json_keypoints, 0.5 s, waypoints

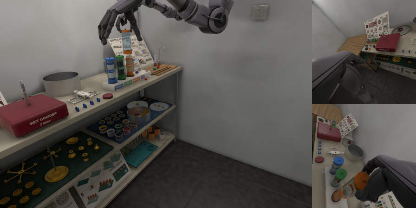R 401 -384 1165, 0 -1 -100, 98 -20 0, 51, tips 15 14 124, 23 80 125, 5 80 125, -12 43 56, -28 40 50. L 553 285 1184, 0 0 -100, -100 0 0, 96, tips 15 12 123, 26 -105 124, 5 -106 125, -16 -106 122, -40 -102 103. Base. Camera 672 936 1252, -30 -85 -42, -94 35 -3
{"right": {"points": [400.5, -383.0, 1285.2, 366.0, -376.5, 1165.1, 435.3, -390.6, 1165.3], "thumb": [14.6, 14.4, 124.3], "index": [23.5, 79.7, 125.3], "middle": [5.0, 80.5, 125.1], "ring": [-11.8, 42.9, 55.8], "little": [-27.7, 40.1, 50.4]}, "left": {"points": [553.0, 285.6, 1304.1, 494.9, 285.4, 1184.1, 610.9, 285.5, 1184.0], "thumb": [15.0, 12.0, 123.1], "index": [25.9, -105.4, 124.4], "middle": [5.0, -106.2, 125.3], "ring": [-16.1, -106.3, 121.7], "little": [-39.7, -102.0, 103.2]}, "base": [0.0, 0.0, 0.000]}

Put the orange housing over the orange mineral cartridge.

{"right": {"points": [397.4, -379.3, 1204.9, 370.0, -374.6, 1084.8, 425.3, -384.1, 1084.9], "thumb": [16.6, 37.3, 119.9], "index": [22.5, 66.4, 123.4], "middle": [5.0, 69.2, 122.2], "ring": [-11.7, 43.0, 55.8], "little": [-27.4, 39.7, 50.8]}, "left": {"points": [553.4, 285.5, 1304.1, 495.3, 285.3, 1184.1, 611.3, 285.4, 1184.1]}, "base": [0.2, 0.1, 0.000]}
